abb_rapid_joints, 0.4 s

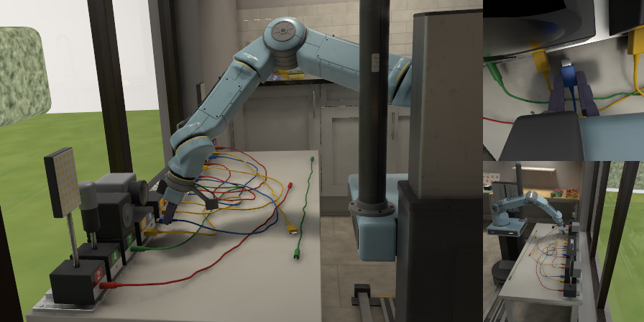R joints -66 65 42 91 -96 38 56, 45 642 53, 0 40 -92, 100 -1 0, 18. Torso joints 518. Base. Camera -973 291 469, 95 15 -26, 14 -99 -6
MoveAbsJ [-66.0,65.1,42.1,91.2,-95.5,38.2,55.9], vmax, fine, tool0;
g_MoveTo 17.6;
Set_torso [518.5];
Set_base [0.0,0.0,0.0];

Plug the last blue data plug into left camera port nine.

MoveAbsJ [-66.0,66.9,41.1,89.6,-96.1,36.9,55.9], vmax, fine, tool0;
g_MoveTo 0.0;
Set_base [0.1,0.0,0.0];
